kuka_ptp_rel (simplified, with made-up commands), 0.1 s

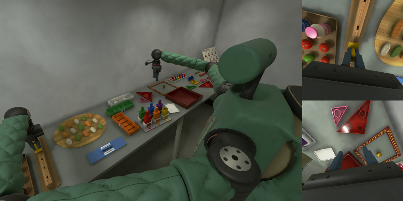R joints 72 77 -60 110 91 -103 -11, 663 -538 1001, 0 0 -100, 68 -73 0, 60. L joints 91 44 -95 75 -88 86 10, 942 365 888, 0 0 -100, -36 -93 0, 11. Torso joints 577. Base. Camera 180 552 1515, 36 -76 -54, -90 -44 2

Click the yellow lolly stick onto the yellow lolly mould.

L: PTP_REL {A1 1.25, A2 0.06, A3 0.59, A4 0.25, A5 0.48, A6 1.62, A7 0.20}
L: GRIP(6.4)
